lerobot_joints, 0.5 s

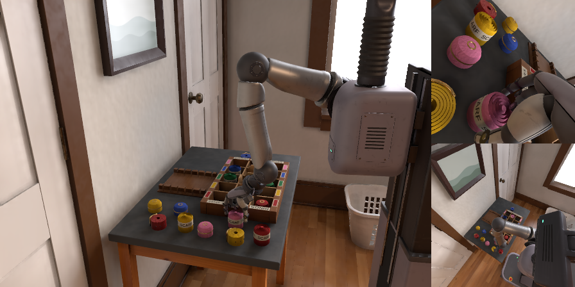R joints 115 -11 14 126 45 52 4, 378 -107 43, 0 0 -100, 86 -51 0, 42, tips 13 2 104, 12 76 105, 5 37 62, -8 34 56. Torso joints 765. Base. Camera 281 902 679, 14 -92 -36, -99 -15 -2
{"j1.pos": 114.8, "j2.pos": -10.9, "j3.pos": 14.2, "j4.pos": 126.5, "j5.pos": 44.6, "j6.pos": 51.5, "j7.pos": 3.8, "grip.pos": 52, "thumb_x.pos": 12.5, "thumb_y.pos": 2.1, "thumb_z.pos": 104.4, "index_x.pos": 12.4, "index_y.pos": 76.5, "index_z.pos": 105.3, "middle_x.pos": 5.3, "middle_y.pos": 36.7, "middle_z.pos": 61.9, "ring_x.pos": -8.3, "ring_y.pos": 33.8, "ring_z.pos": 55.6, "t1.pos": 765.0, "forward.pos": 0.0, "left.pos": 0.0, "turn_left.pos": 0.0}

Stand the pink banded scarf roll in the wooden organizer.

{"j1.pos": 114.9, "j2.pos": -10.8, "j3.pos": 14.1, "j4.pos": 126.5, "j5.pos": 44.6, "j6.pos": 51.4, "j7.pos": 3.8, "grip.pos": 36, "thumb_x.pos": 12.5, "thumb_y.pos": 10.2, "thumb_z.pos": 104.5, "index_x.pos": 12.4, "index_y.pos": 67.1, "index_z.pos": 105.4, "middle_x.pos": 5.3, "middle_y.pos": 36.7, "middle_z.pos": 62.0, "ring_x.pos": -9.3, "ring_y.pos": 33.8, "ring_z.pos": 55.5, "t1.pos": 765.0, "forward.pos": 0.0, "left.pos": 0.0, "turn_left.pos": 0.0}
